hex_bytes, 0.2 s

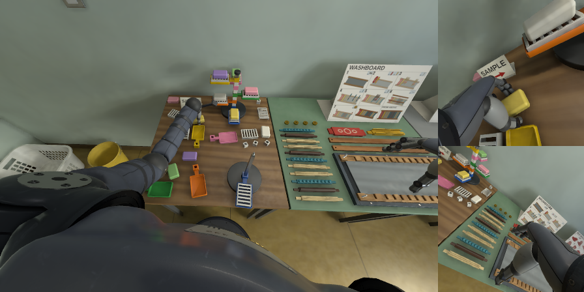R 498 367 167, 0 100 0, 6 0 100, 96, tips 15 -12 123, 21 106 124, 4 106 125, -13 107 122, -28 104 102. L -127 648 608, 0 100 0, 27 0 -96, 57, tips 15 -11 124, 24 -83 126, 7 -83 125, -10 -40 66, -22 -39 59. Base. Head 18 57. Camera 1467, 0 84 54, 100 0 0

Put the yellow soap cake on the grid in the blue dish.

8008008008008008000008008008008008008008008008008008008008008008007FE8027FC8047E37FF8917FE7B3800800834800800833800800800800800800800800800800800800
